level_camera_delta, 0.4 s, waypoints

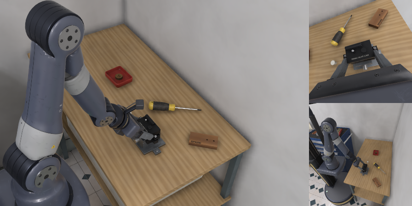R -9 918 811, 53 75 40, 57 3 -82, 78. Base. Camera 997, 2 70 71, 100 -4 0

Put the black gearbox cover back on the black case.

R500502499500501500495 B500500500
